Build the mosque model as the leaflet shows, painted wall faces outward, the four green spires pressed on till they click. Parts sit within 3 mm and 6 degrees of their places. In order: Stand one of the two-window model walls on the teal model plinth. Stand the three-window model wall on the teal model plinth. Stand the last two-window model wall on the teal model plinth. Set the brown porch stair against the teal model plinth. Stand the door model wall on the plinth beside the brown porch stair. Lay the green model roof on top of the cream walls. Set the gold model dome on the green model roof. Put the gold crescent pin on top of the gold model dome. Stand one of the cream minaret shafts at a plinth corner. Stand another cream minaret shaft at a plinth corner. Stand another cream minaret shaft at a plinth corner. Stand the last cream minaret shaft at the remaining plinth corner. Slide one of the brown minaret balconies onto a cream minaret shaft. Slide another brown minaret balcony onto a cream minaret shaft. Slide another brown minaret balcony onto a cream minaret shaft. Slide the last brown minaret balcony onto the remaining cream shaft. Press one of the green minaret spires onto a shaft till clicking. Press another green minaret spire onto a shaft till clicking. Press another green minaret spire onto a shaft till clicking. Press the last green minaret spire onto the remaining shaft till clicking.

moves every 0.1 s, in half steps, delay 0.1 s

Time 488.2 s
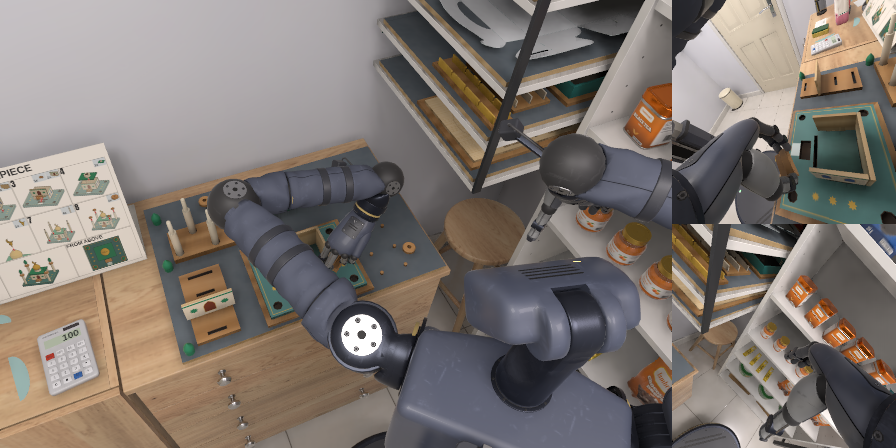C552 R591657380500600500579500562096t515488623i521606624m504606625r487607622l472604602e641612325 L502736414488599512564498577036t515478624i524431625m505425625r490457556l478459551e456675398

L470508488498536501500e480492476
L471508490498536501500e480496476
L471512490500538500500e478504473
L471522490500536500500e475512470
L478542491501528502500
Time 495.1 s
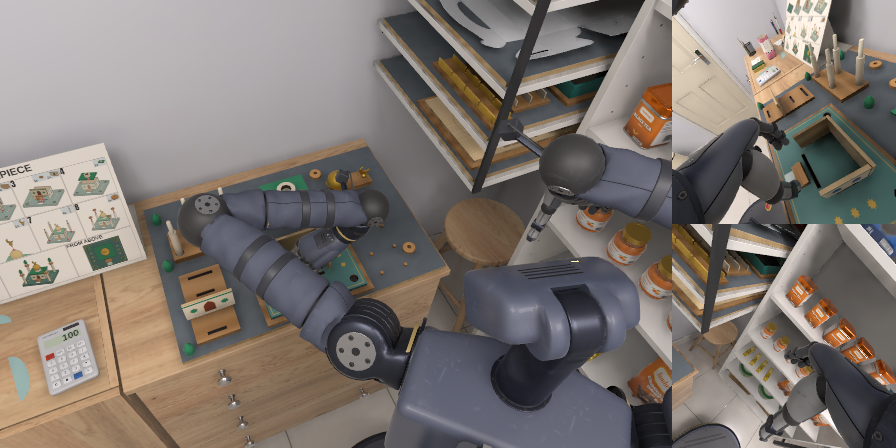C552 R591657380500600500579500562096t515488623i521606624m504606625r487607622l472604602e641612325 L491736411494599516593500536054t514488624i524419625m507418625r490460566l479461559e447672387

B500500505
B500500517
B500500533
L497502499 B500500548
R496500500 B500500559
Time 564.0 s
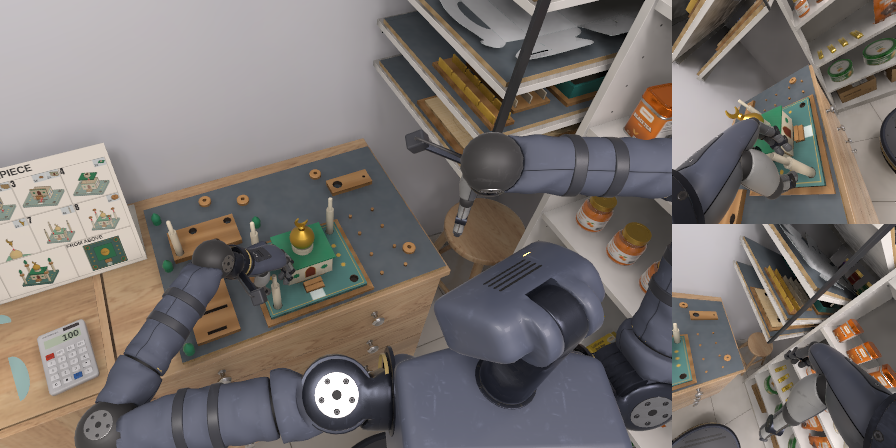C552 R557657386500600500547500588096t515488623i521606624m504606625r487607622l472604602e626612356 L472732395503600503427504432030t515476624i524431626m507431625r490460565l479460559e421694307

L477426513500498500500t500498500i500502500m500502500
L441446535500496500500t500494499i499504499m499504499r500499499l500500499
L416468551500494500500t500499501i500500499m500501500r500500501l500501500
L405486557497492499500t500501501i500499500m500499500r500500501
L403494557500492500500r500500501
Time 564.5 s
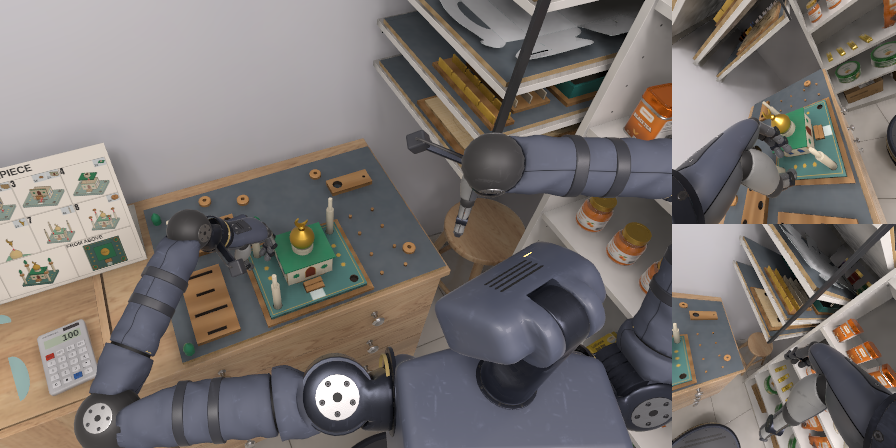C552 R557657386500600500547500588096t515488623i521606624m504606625r487607622l472604602e626612356 L458720403503600504430505429025t515473624i524433625m506433625r490460566l478461559e421690313

L404496555500492500500t500501500
L404498555500492500500
L402500556501492502500
L403502557501492502500
L405504557501492502500
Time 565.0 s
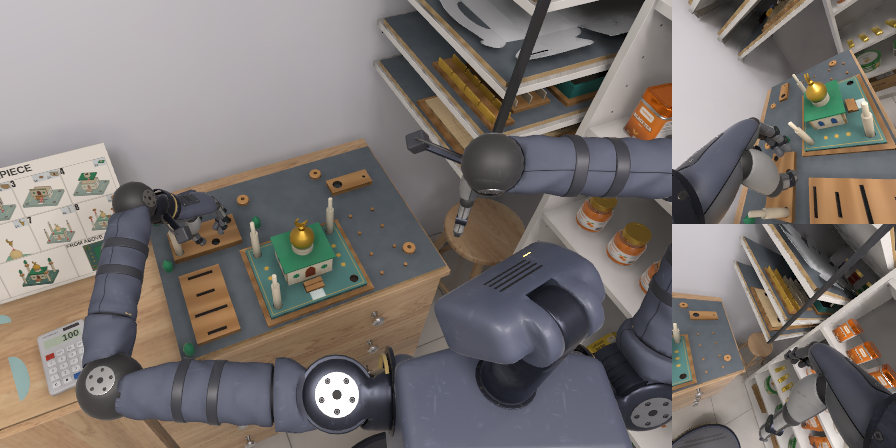C552 R557657386500600500547500588096t515488623i521606624m504606625r487607622l472604602e626612356 L431719418504600503435505424028t515475625i524432625m506432625r490460566l478461559e420685325

L406504554501492502500e511468570
L410506552501492502500
L430510540501494502500
L466528521
L487526506
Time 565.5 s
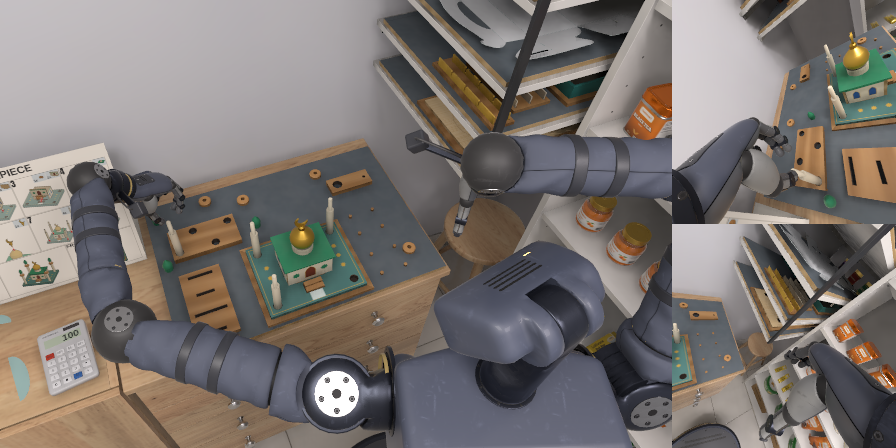C552 R557657386500600500547500588096t515488623i521606624m504606625r487607622l472604602e626612356 L409722431504600503440505420028t515475625i524432625m506432625r490460566l478461559e424679342

L497514499
hold
hold
hold
L501516502
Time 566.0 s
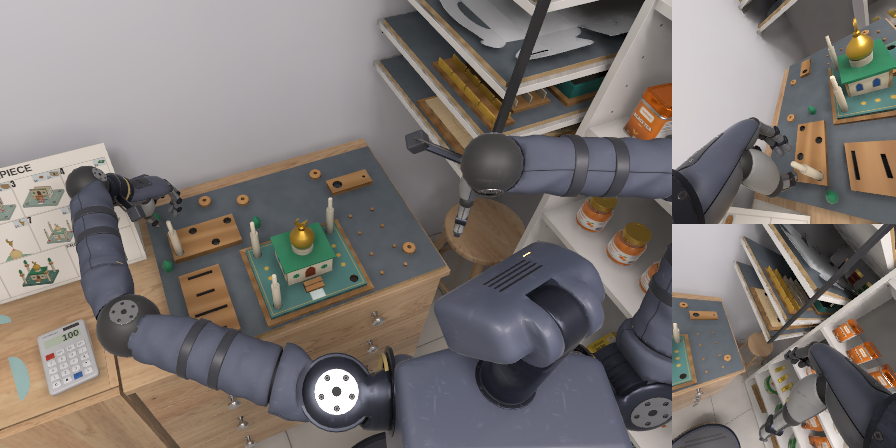C552 R557657386500600500547500588096t515488623i521606624m504606625r487607622l472604602e626612356 L409725431503600504440505420028t515475625i524432625m506432625r490460566l478461559e424680342

L500536500502498499500
L502554499
L502560499
L501552502
L500536500
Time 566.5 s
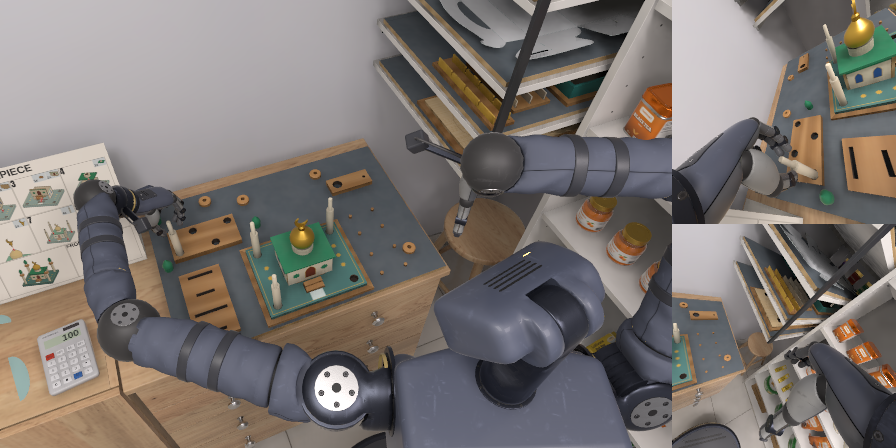C552 R557657386500600500547500588096t515488623i521606624m504606625r487607622l472604602e626612356 L409736431503600504440505420028t515475625i524432625m506432625r490460566l478461559e423684342

L502518499
L502504499
hold
Lt500495500i500504500m500504500
Lt500494500i500505500m500505500
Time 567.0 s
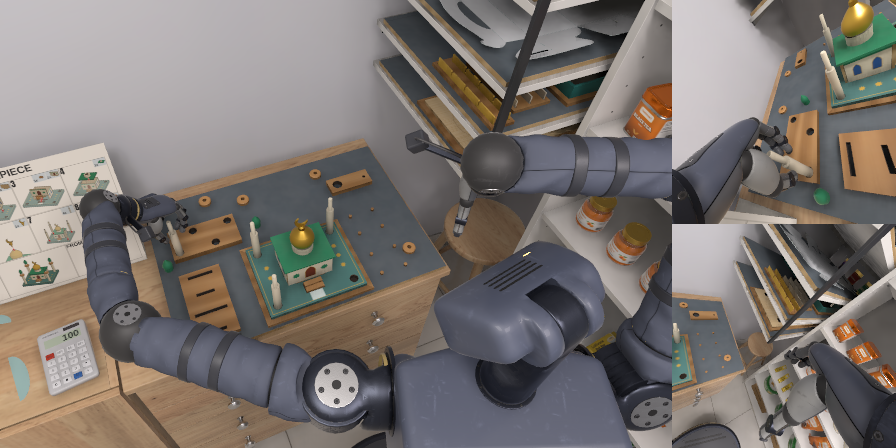C552 R557657386500600500547500588096t515488623i521606624m504606625r487607622l472604602e626612356 L409740431503600504440506420027t515474625i524432625m506432625r490460566l478461559e423684342

Lt500494500i500505500m500505500
Lt500495500i500505500m500505500
Lt500495500i500505500m500505500
Lt500495500i500505500m500505500
Lt500498499i500501499m500501499
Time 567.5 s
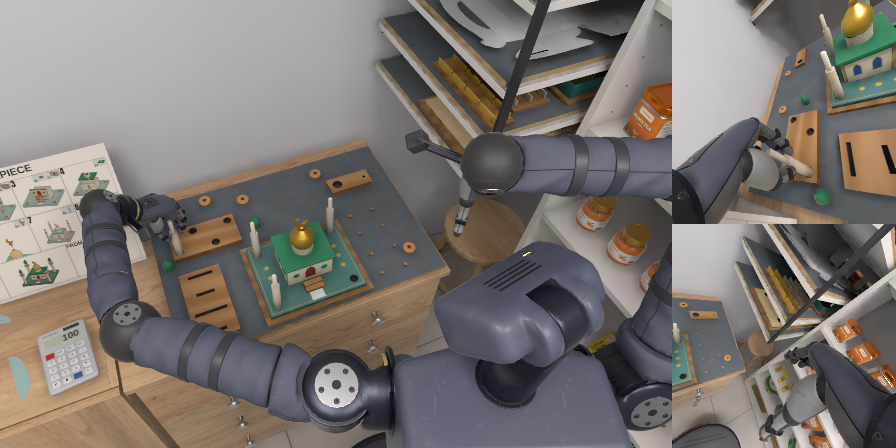C552 R557657386500600500547500588096t515488623i521606624m504606625r487607622l472604602e626612356 L409740432503600504440506420013t515467625i524440626m506439626r490460566l478461559e423684342

Lt500493498i499502499m500502499r500500499
Lt501488496i499504498m500504498r500500497l501499498
Lt501487496i499506499m499506498
L500498500t501489496i499506498r500500497l501499497
L500486500r500500497
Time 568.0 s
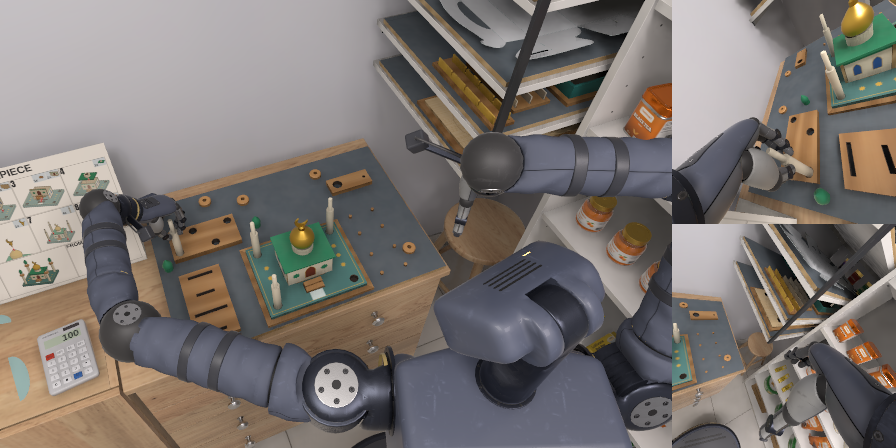C552 R557657386500600500547500588096t515488623i521606624m504606625r487607622l472604602e626612356 L409740432503600504441505420010t515465624i524440626m506440625r490460563l479460557e423684342

L500470500t501489497i499506498r500500497l500500498
L504456498r500500497l500500498
L509444496
L526432490500502500500r500499497l500499498e496482478
L544424481500506500500e493484468
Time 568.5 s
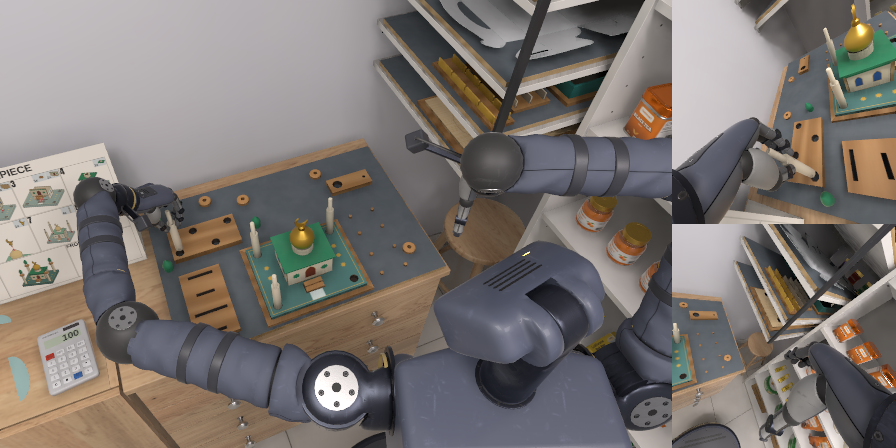C552 R557657386500600500547500588096t515488623i521606624m504606625r487607622l472604602e626612356 L411727431503600505440506420010t515465624i524441625m506440625r490460559l479460554e423681339

L568434472500508500500r500499498l500499498e492496455
L585454464500508500500
L595472461500508500500r499499499l500499498
L598484460499510498500
L601494461499510498500
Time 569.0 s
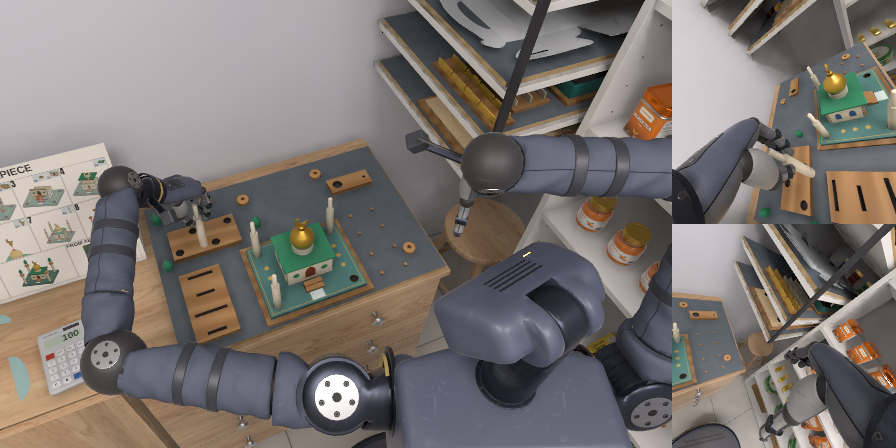C552 R557657386500600500547500588096t515488623i521606624m504606625r487607622l472604602e626612356 L437715420503600505433506426010t515465624i524441625m506440625r490458557l478458551e421684326

L603496464499510498500m500506497r500499499
L603498470499510498500
L605496474499512498500
L605498479499512498500
L606496485500510500500
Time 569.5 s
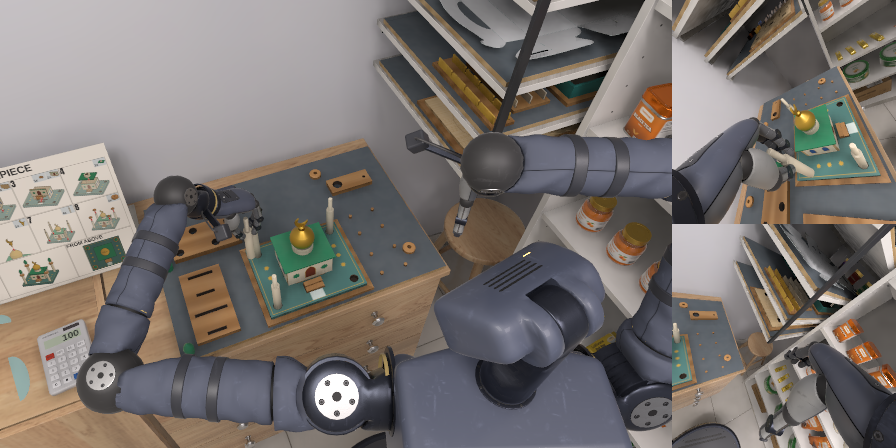C552 R557657386500600500547500588096t515488623i521606624m504606625r487607622l472604602e626612356 L462715414504600504427506432010t515465624i524441625m506441625r490457556l478458550e420685323

L607498491500510500500
L608496495499510498500e507474539
L609496501499510498500
L608496504500510500500
L607504506500510500500
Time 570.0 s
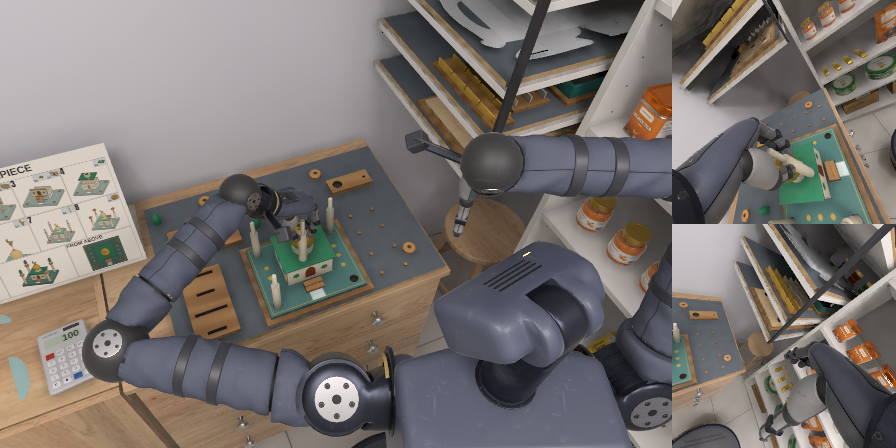C552 R557657386500600500547500588096t515488623i521606624m504606625r487607622l472604602e626612356 L492714413504600503421505439010t515465624i524441625m506441625r490457556l478458550e422678336

L605510507502510499500
L600526505501508497500e529470570
L587544505499508498500e529476566
L553566504e519496544
L521580501
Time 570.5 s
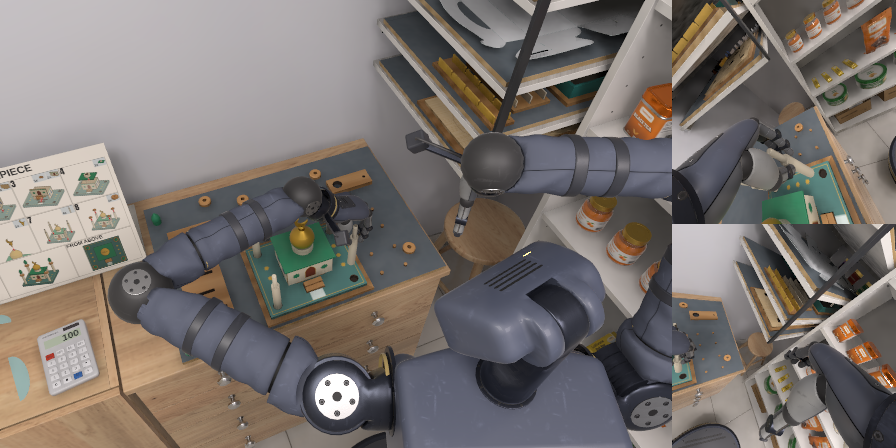C552 R557657386500600500547500588096t515488623i521606624m504606625r487607622l472604602e626612356 L516724414504600502416504445010t515465625i524441625m506441625r490457556l478458550e429671353

L502566499
L497542499502500499500
L497520499
L500506500t500489496i498506498m500505498
hold
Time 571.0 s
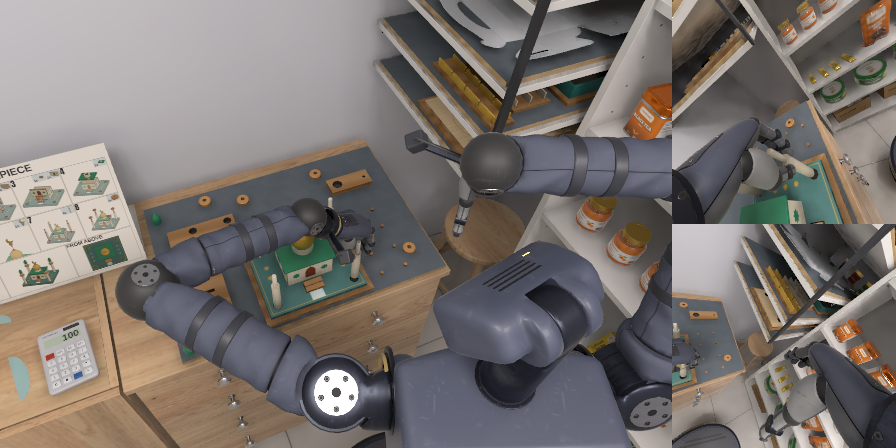C552 R557657386500600500547500588096t515488623i521606624m504606625r487607622l472604602e626612356 L516734414504600503417505445010t515465624i524441625m506441625r490457556l478458550e429675355

hold
hold
L496504497499500498500
L496506495500500496500
L498510496
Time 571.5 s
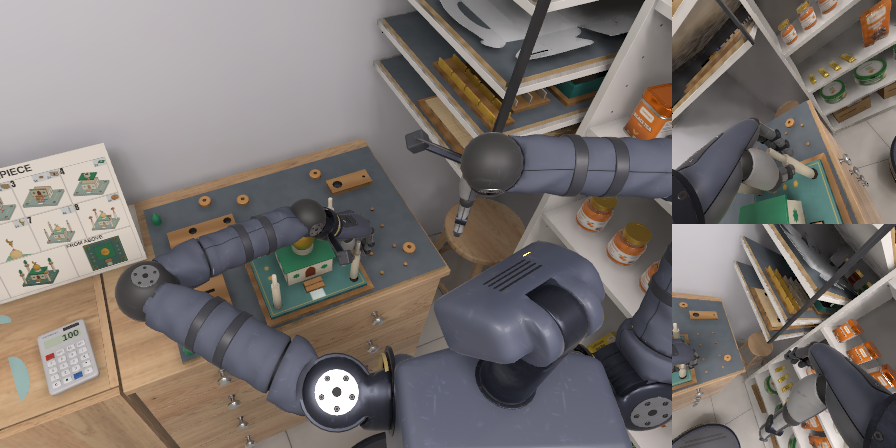C552 R557657386500600500547500588096t515488623i521606624m504606625r487607622l472604602e626612356 L515735414506600503417507445010t515465624i523441625m506440625r490457556l478458550e429676354

L498510496499500498500
L499510498
L500510500
L500512500
L500512500
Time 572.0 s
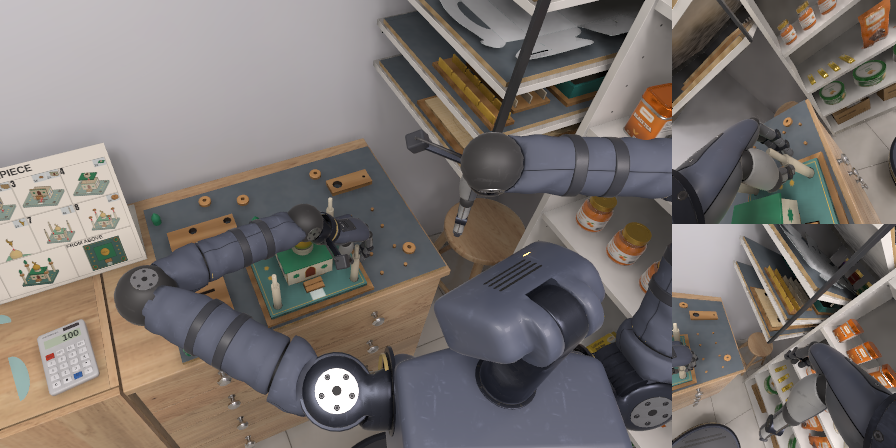C552 R557657386500600500547500588096t515488623i521606624m504606625r487607622l472604602e626612356 L515738414507600503417507445010t515465624i523441625m506440625r490457556l478458550e428677354

L500510500
L500506500
hold
L500500500
hold
hold
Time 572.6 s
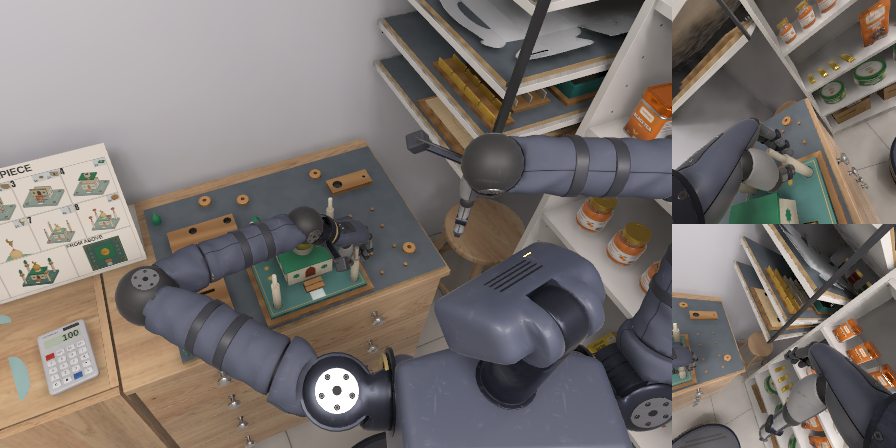C552 R557657386500600500547500588096t515488623i521606624m504606625r487607622l472604602e626612356 L515739414507600503417507445010t515465624i523441625m506441625r490457556l478458550e428677354

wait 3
Lt500493498i499504499m500503499
Lt500498500i500501500m500501500
Lt500501500i500499500m500499500
Lt500502500i500498500m500498500
Lt500503500i500496500m500496500
Lt500505500i500494500m500494500r500500501l500500501
Lt500507500i500493500m500493500r500500503l500502504
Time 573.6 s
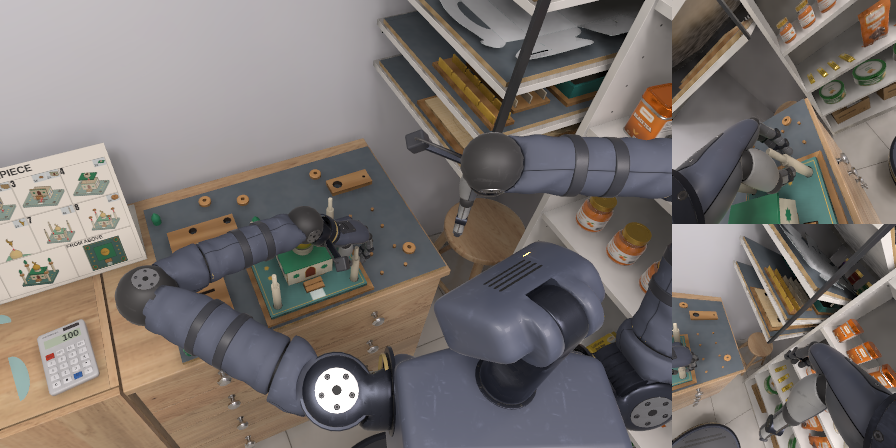C552 R557657386500600500547500588096t515488623i521606624m504606625r487607622l472604602e626612356 L515739414507600503417507445019t514470624i523436625m506436625r490457556l478458551e428677354

Lr500501503l501503504
Lr500502506l500501503
Lm501499500r500502505l500500502
L500494500r500500504
L500476500r500500502l501500502
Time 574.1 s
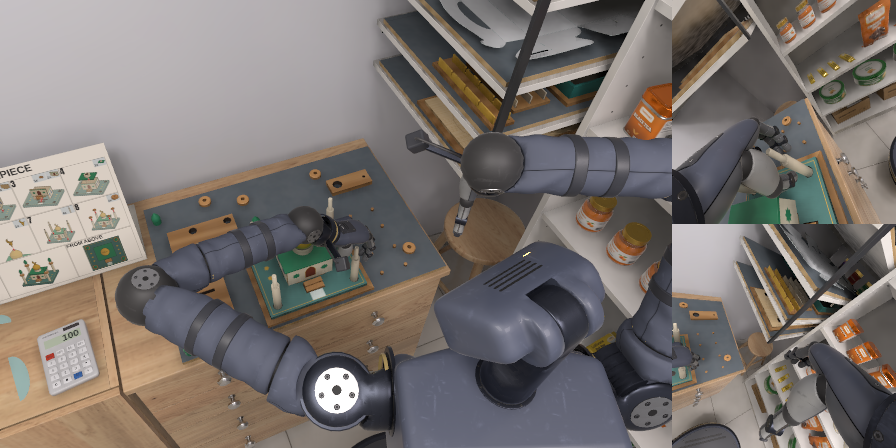C552 R557657386500600500547500588096t515488623i521606624m504606625r487607622l472604602e626612356 L515738414507600503417507445029t514475624i523431626m506431625r490460563l478460556e428677354

L500454500r500500502
L500432500l500500502
L503414501t501506500i500494500m500495500r500500501l500500502
L509404505500496500500m500494500r500500501e507464501
L519416513498490501500t500505500
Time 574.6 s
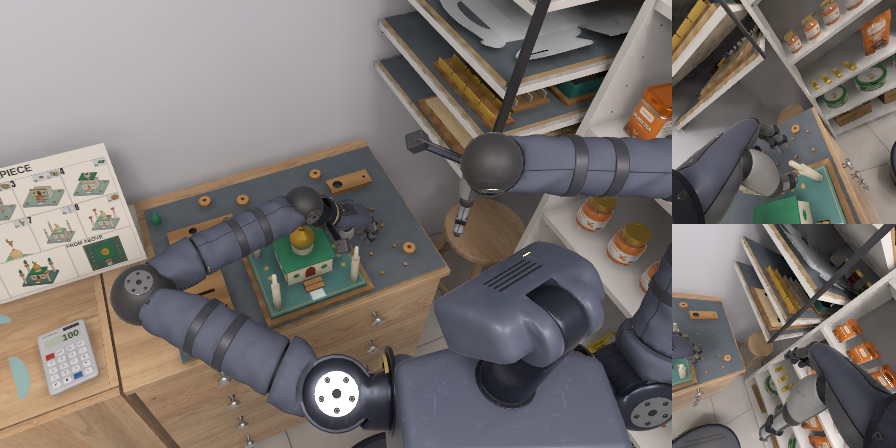C552 R557657386500600500547500588096t515488623i521606624m504606625r487607622l472604602e626612356 L516717415507600503418508443039t515480624i523426626m507426625r490460566l478460559e429672352

L541468529497478504500t500502500
L560524542497468504500l501501501
L566558546497464504500
L566574546497462504500
L566578546497462504500e579490586
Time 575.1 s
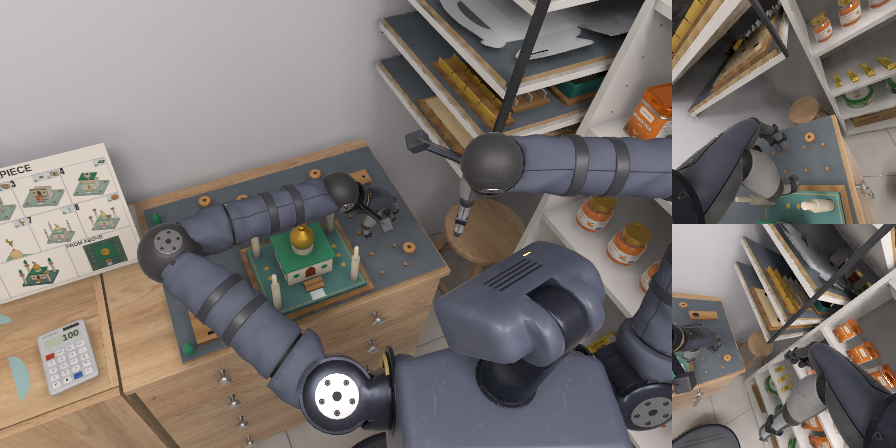C552 R557657386500600500547500588096t515488623i521606624m504606625r487607622l472604602e626612356 L530724425503600501436503423041t515481624i523425626m507425625r490460566l479461560e442664370

L567578543497464504500e585504586
L565578544497464504500e588524582
L565580544497464504500e592534576
L560578542499468503500e588540564
L550572534499474503500e574542549
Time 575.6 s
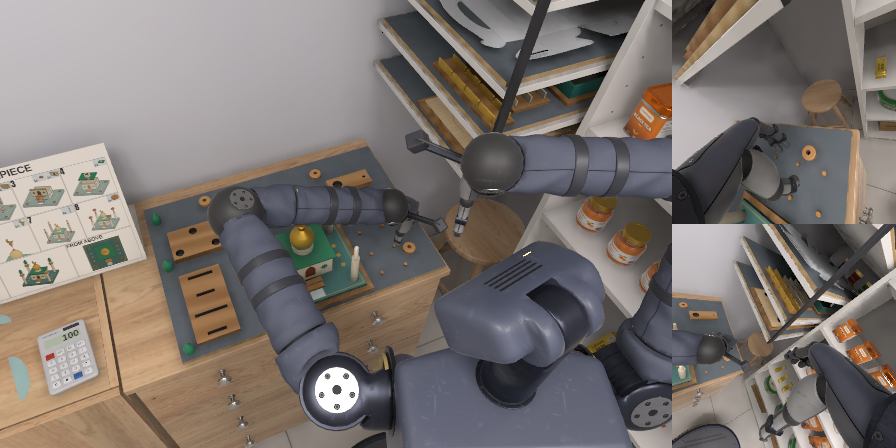C552 R557657386500600500547500588096t515488623i521606624m504606625r487607622l472604602e626612356 L549747437500600497466497406042t515481624i523425626m507425625r490460566l479461560e465670391

L528558517500484500500e547534529
L509542505e517526512
Le502518504
L499506498500500500500
hold
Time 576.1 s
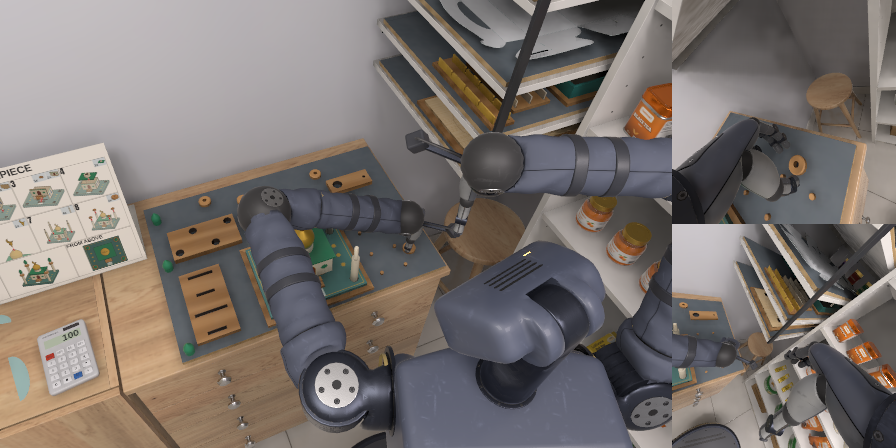C552 R557657386500600500547500588096t515488623i521606624m504606625r487607622l472604602e626612356 L551754439500600497471497404042t515481624i523425626m507425625r490460566l479461560e471675395

hold
L502516499501500502500
L502532499
L502536499
L500530500
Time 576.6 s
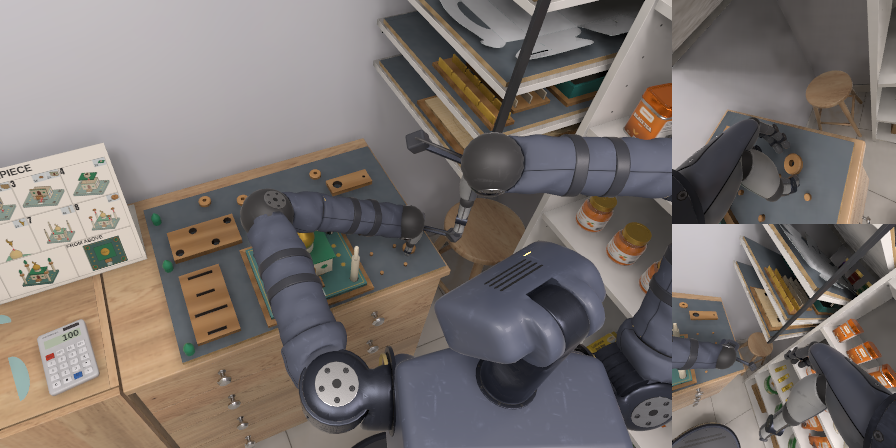C552 R557657386500600500547500588096t515488623i521606624m504606625r487607622l472604602e626612356 L551759439499600497471497404042t515481624i523425626m507425625r490460566l479461560e472679396

L500518500
hold
Lt500495500i500505500m500505500
hold
Lt500495500m500505500
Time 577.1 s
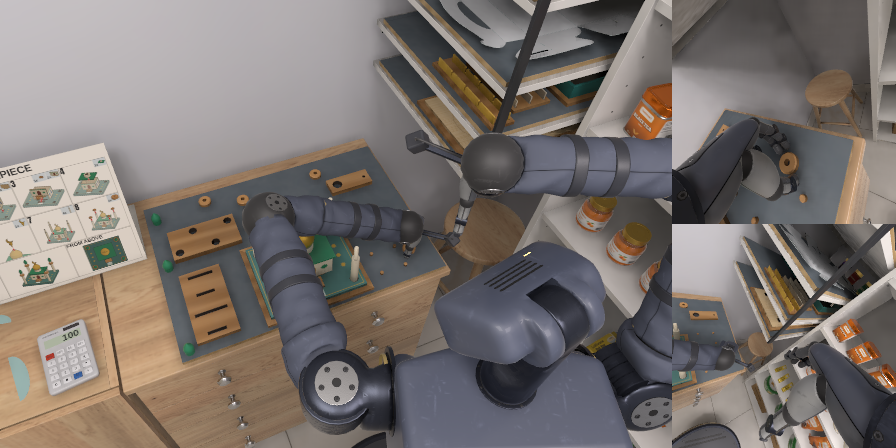C552 R557657386500600500547500588096t515488623i521606624m504606625r487607622l472604602e626612356 L551761439499600498471498404033t515477624i523428626m507429625r490460566l479461560e472680396

Lt500495500i500505500m500505500
Lt500496500i500505500m500505500
Lt500496500i500506500m500505500
Lt500501500i500506500m499500500
Li500504500
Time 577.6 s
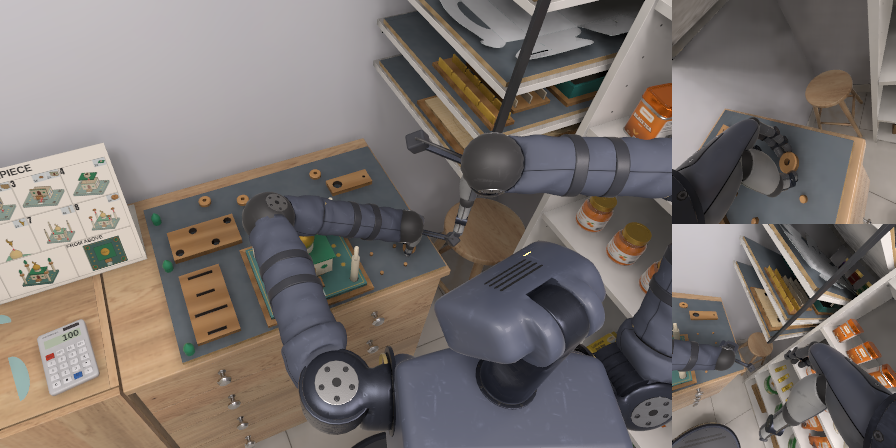C552 R557657386500600500547500588096t515488623i521606624m504606625r487607622l472604602e626612356 L551761439499600498471498404028t515475625i524433626m506433626r490460566l479461560e472680396

Lt500493499i500502499m500503499r500500499
Lt501487497i499504498m500506498r500500497l500500498
L498496496l501500497
L498480496t501490498i499505499r500500497e501478497
L494456501r500500497l501500497
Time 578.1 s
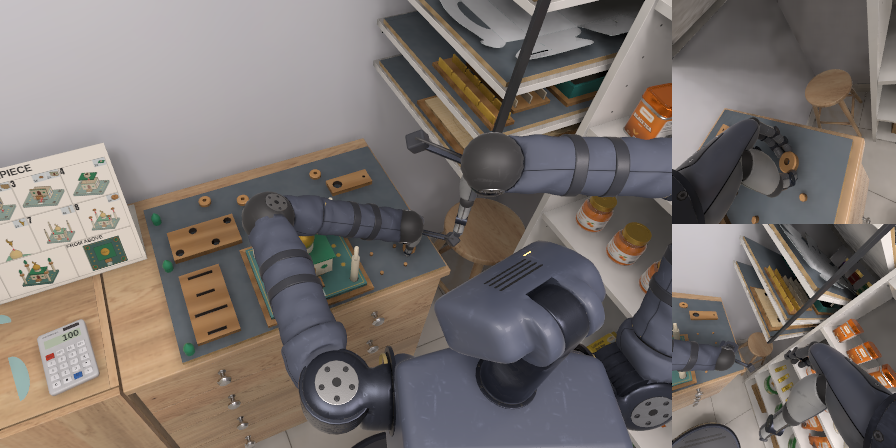C552 R557657386500600500547500588096t515488623i521606624m504606625r487607622l472604602e626612356 L551758439499600498471497404026t515474624i524433625m506433625r490460563l480461557e472679396

L482436504r500500497
L464424508r500500497l500500498
L442422512r500500497l500500498
L427426515e440456458
L417434517r500499498l500499498e437464452
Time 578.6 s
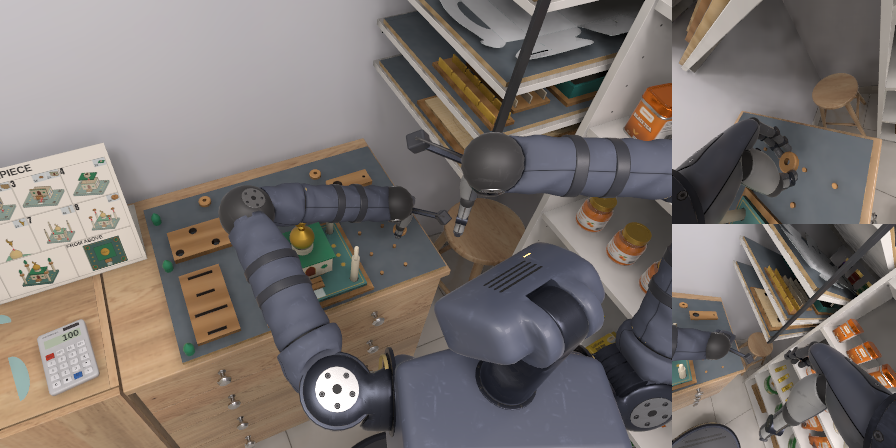C552 R557657386500600500547500588096t515488623i521606624m504606625r487607622l472604602e626612356 L539740441499600498471498404026t515474625i524433626m506433625r490460559l479461553e461668388

L413440517e438476450
L409446519e440486449
L408448520r499499498l500499499e445490449
L408450520e450496451
L409454519e456500455
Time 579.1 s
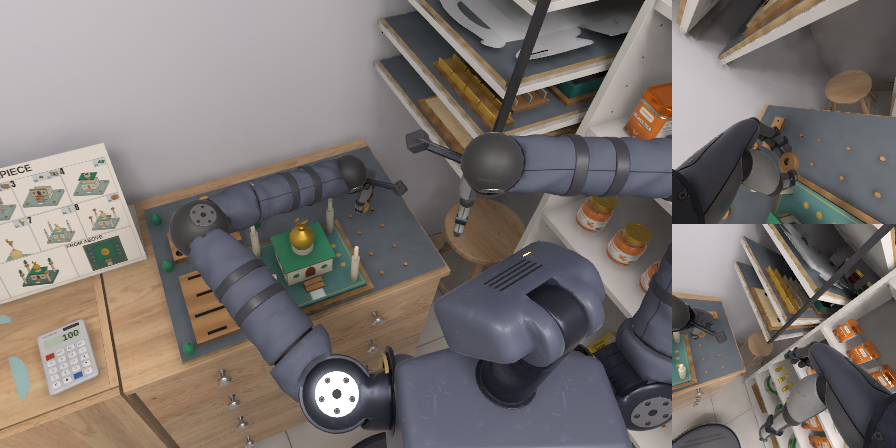C552 R557657386500600500547500588096t515488623i521606624m504606625r487607622l472604602e626612356 L512724447499600498471498404026t515474625i524433626m506433625r490458556l478459551e445664374

L414460519r500498499l500499499e462502458
L438480514
L470510508
L494522501
L500514500
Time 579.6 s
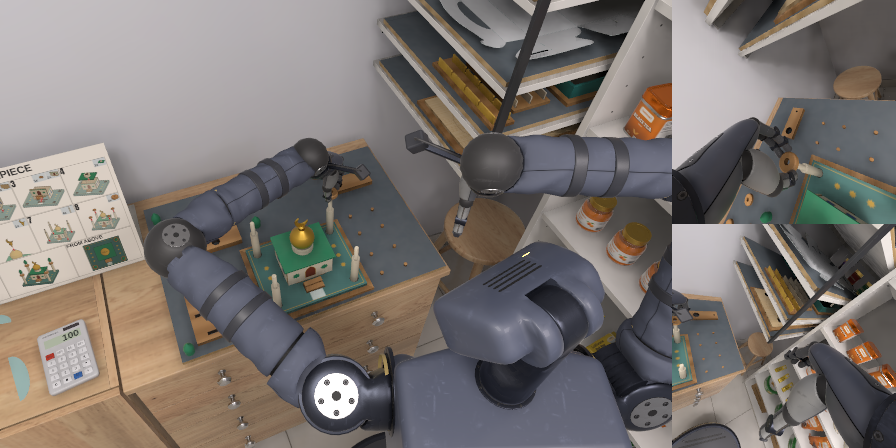C552 R557657386500600500547500588096t515488623i521606624m504606625r487607622l472604602e626612356 L501723449499600498471497404026t515474625i524433626m506433625r490457556l478458550e440666368

hold
hold
hold
L502502499
L501506497502500499500
L501510497
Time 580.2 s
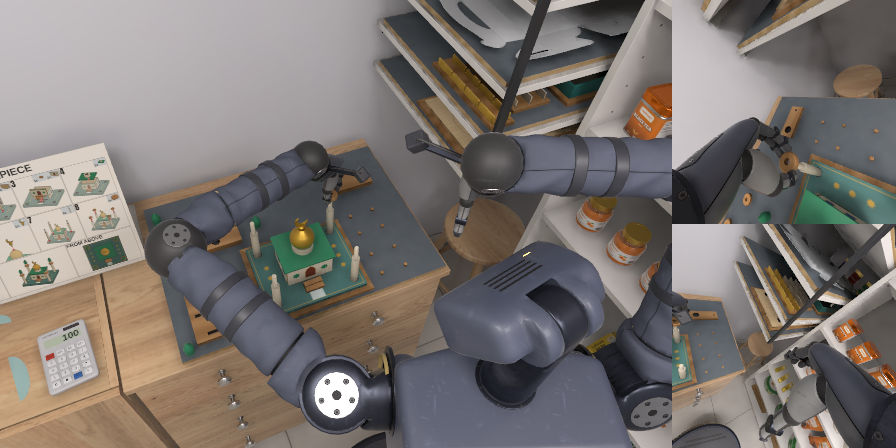C552 R557657386500600500547500588096t515488623i521606624m504606625r487607622l472604602e626612356 L501723449499600498471498404026t515474625i524433626m506433625r490457556l478458550e439666368

L499510498
L500510500
L500512500
L500512500
L502512499
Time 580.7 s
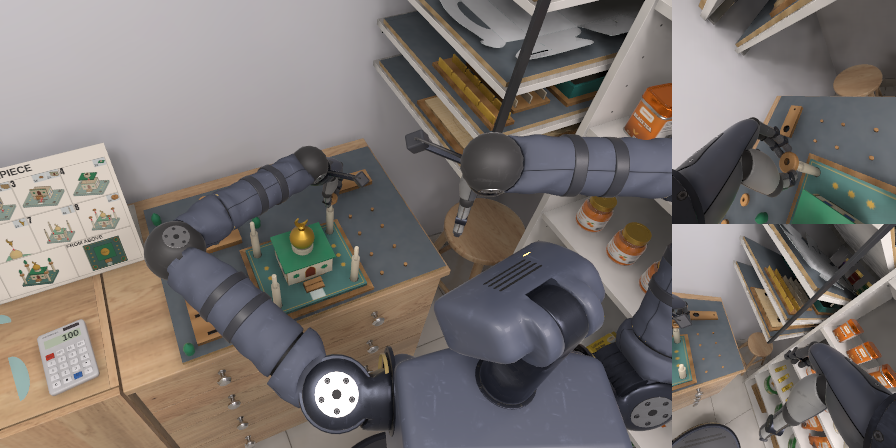C552 R557657386500600500547500588096t515488623i521606624m504606625r487607622l472604602e626612356 L501726449499600498471498404026t515474625i524433626m506433625r490457556l478458550e439667368

L502510499
L500510500
L500510500
L500512500
L500512500
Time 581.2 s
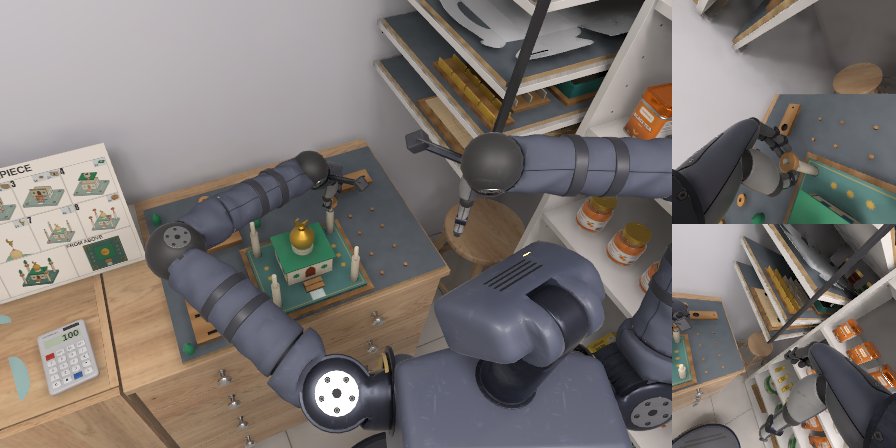C552 R557657386500600500547500588096t515488623i521606624m504606625r487607622l472604602e626612356 L501729449499600498471498404026t515474625i524433626m506433625r490457556l478458550e439669369

L499510498
L499510498
L500510500
L500510500
L502512499
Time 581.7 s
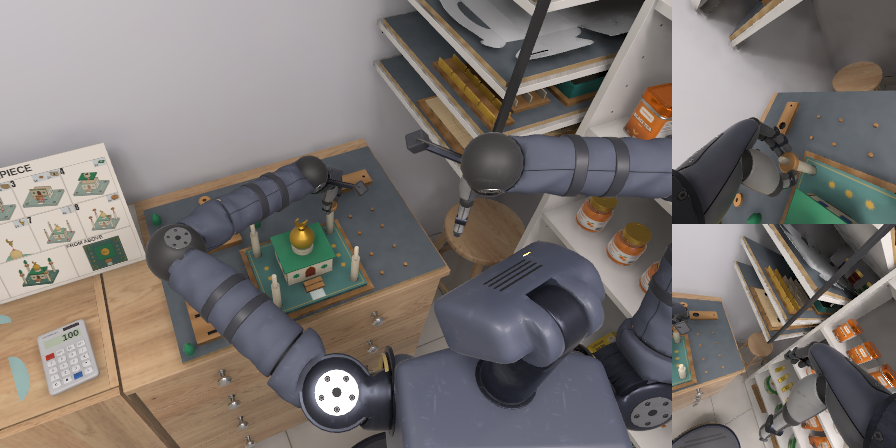C552 R557657386500600500547500588096t515488623i521606624m504606625r487607622l472604602e626612356 L501733449499600498471498404026t515474625i524433626m506433625r490457556l478458550e439670369

L502512499
L500508500
hold
L500500500
hold
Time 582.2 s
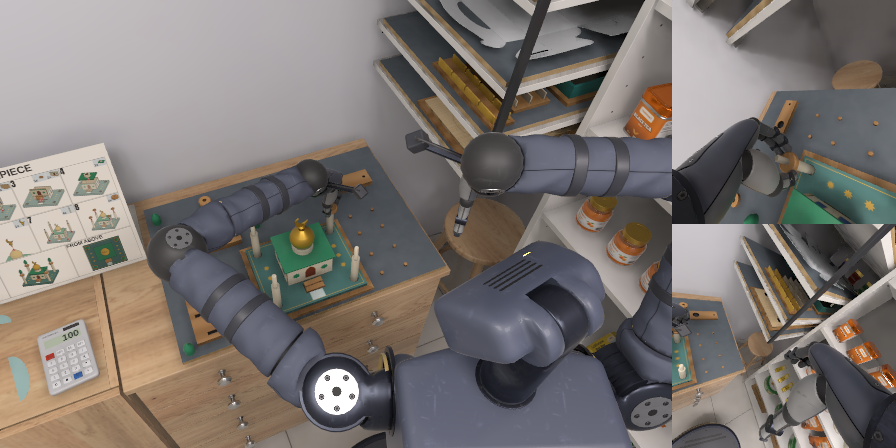C552 R557657386500600500547500588096t515488623i521606624m504606625r487607622l472604602e626612356 L501734449499600498471498404026t515474625i524433626m506433625r490457556l478458550e439671369

Lt500492498
Lt500496499i500502499m500502499
Lt500501500i500499500m500499500
Lt500501500i500498500m500498500
Lt500503500i500497500m500497500
Lt500504500i500496500m500496500
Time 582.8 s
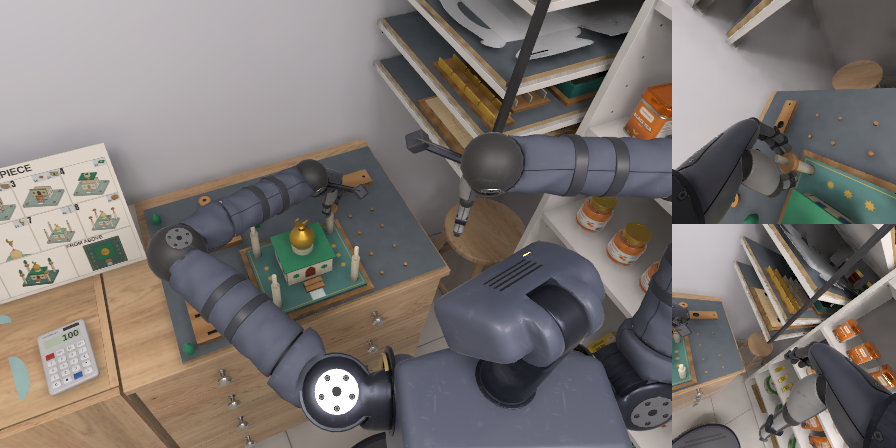C552 R557657386500600500547500588096t515488623i521606624m504606625r487607622l472604602e626612356 L501734449499600498471498404030t515476625i524431625m506431625r490457556l478458550e439671369

Lt500506500i500494500m500494500r500501502l500501501
Lr500502506l501502505
Lt500502500r500501504l500501504
Lr500503504l500500504
Lr500502504l501501504
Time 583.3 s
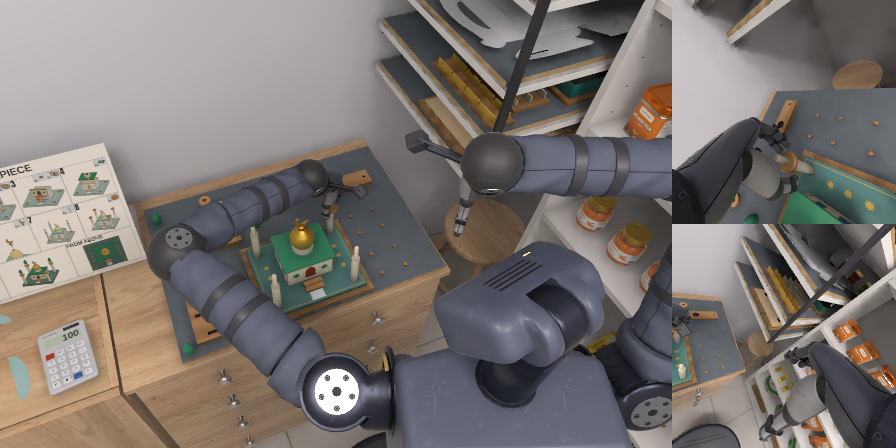C552 R557657386500600500547500588096t515488623i521606624m504606625r487607622l472604602e626612356 L501734449499600498471498404041t515481625i524425625m506425625r490459560l478460555e439671369

L500488500l501501504e501488497
L498472501r500500502
L480462510500496500500r500500502
L451464523500492500500l500500501
L428482535500488500500r500499501
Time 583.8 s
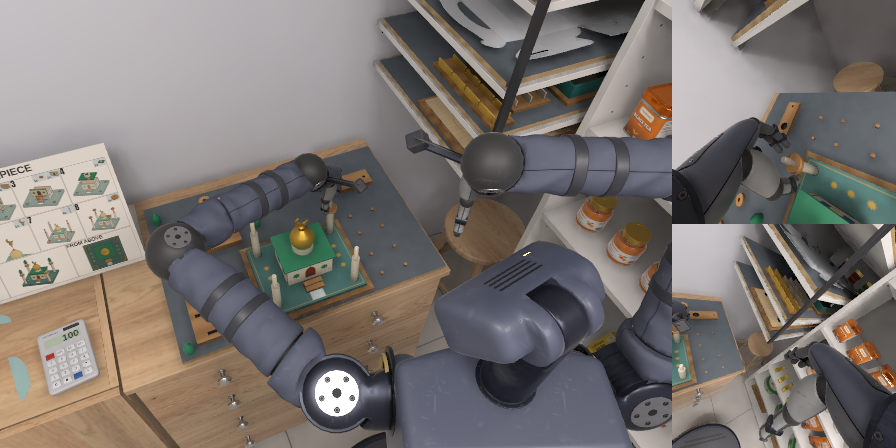C552 R557657386500600500547500588096t515488623i521606624m504606625r487607622l472604602e626612356 L496728451499600499474498404041t515481625i524425625m506425625r490461565l479461559e438668367

L415502541500484500500
L410516543500484500500e493512495
L412522542500486500500e497510499
L413526541500486500500
L413530541500484500500
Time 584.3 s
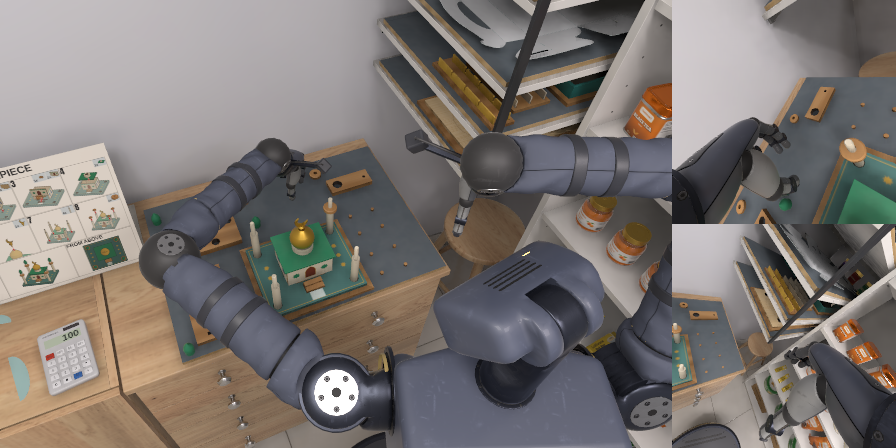C552 R557657386500600500547500588096t515488623i521606624m504606625r487607622l472604602e626612356 L472731462500600498487498401041t515481625i524425625m506425625r490460566l478461560e437672366

L413534541500484500500
L413536541500486500500
L416536542501486502500
L419540539501484502500e519524531
L433550532500488500500e521526525
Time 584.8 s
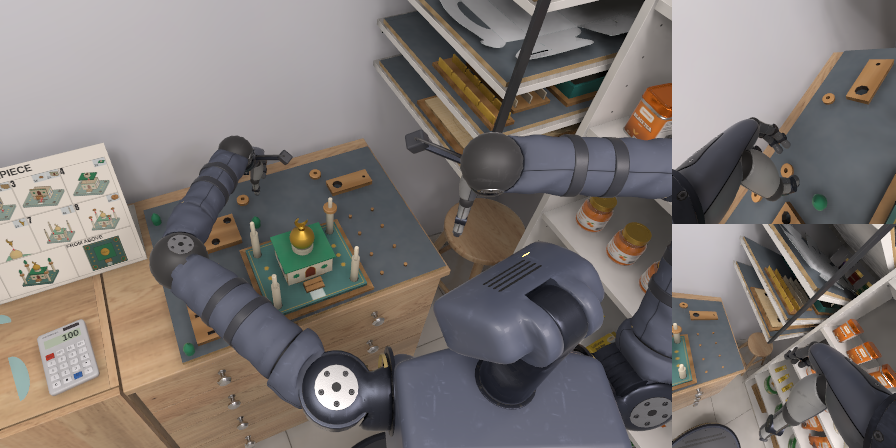C552 R557657386500600500547500588096t515488623i521606624m504606625r487607622l472604602e626612356 L451740472500600497500497400041t515481625i524425625m506425625r490460566l478461560e440679372

L453560522500492500500
L475558512501496502500
L492544506
L499524503
hold
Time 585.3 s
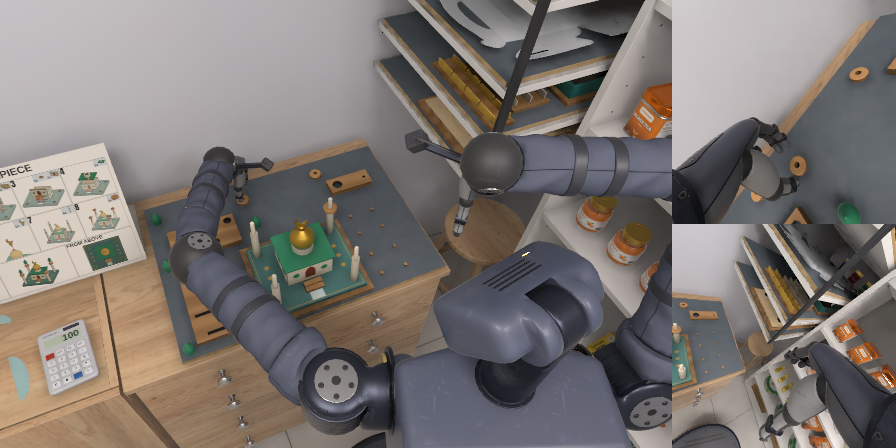C552 R557657386500600500547500588096t515488623i521606624m504606625r487607622l472604602e626612356 L442754477501600497505497400041t515481625i524425625m506425625r490460566l478461560e443686376

hold
hold
L501514497
L501530497
L501534497
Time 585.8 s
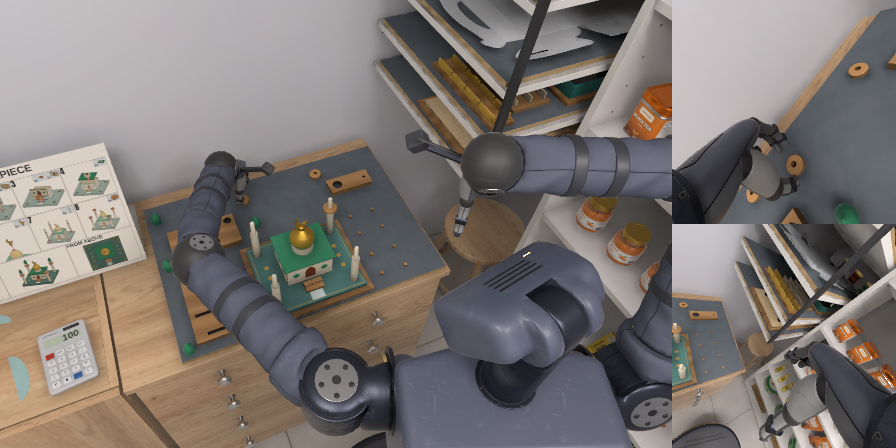C552 R557657386500600500547500588096t515488623i521606624m504606625r487607622l472604602e626612356 L442757476500600497505497400041t515481625i524425625m506425625r490460566l478461560e443688377

L502526499
L500514500
hold
hold
Lt500495500i500504500m500504500
Lt500494500i500505500m500505500
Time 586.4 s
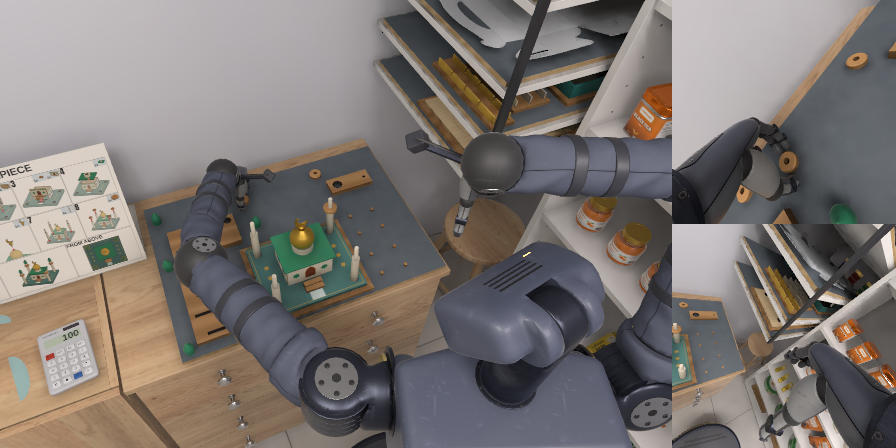C552 R557657386500600500547500588096t515488623i521606624m504606625r487607622l472604602e626612356 L442761476500600497505497400041t515481625i524425625m506425625r490460566l478461560e444690377

L502500499i500505500m500505500
Lt500495500i500505500m500505500
L500500500t500495500i500505500m500505500
Lt500495500i500505500m500505500
Lt500497499i500501499m500501499
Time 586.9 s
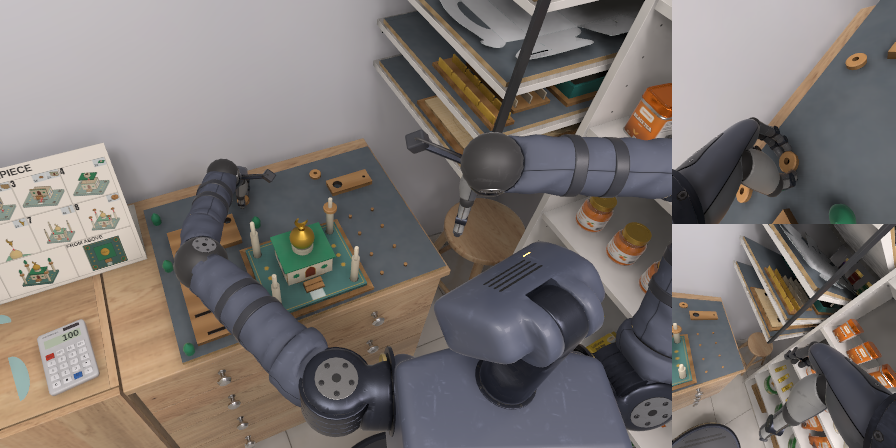C552 R557657386500600500547500588096t515488623i521606624m504606625r487607622l472604602e626612356 L442761476500600497505497400026t515474625i524433626m506433626r490460566l478461560e444690377

Lt500493498i499503499m500502499r500500499l500500499
L500498500t501490497i499504499m500503498r500500497l501500497
L500486500
L500468500i499505499m500505499r500500497l501499497
Re501500502 L503446496r500500497e490468489
